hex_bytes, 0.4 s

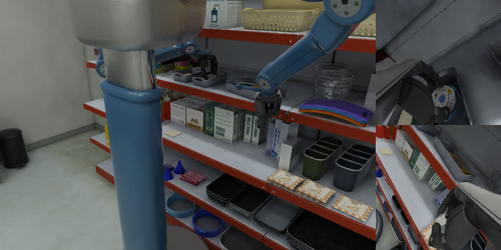R 308 496 1123, 1 100 -1, 25 1 97, 15, tips 24 41 155, 25 92 156, 9 62 105, -14 57 94, -30 56 85. L 127 401 1668, 18 96 22, -54 28 -79, 59, tips 21 -25 177, 34 -103 178, 8 -108 178, -15 -61 80, -31 -59 72. Camera 809, 0 40 92, 100 1 0

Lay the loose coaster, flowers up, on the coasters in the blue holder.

7F78058038008007FFE448008008008008008008008008008008008008008008008087FC8118008007FFABD800800800800800800800800800800800800800800800
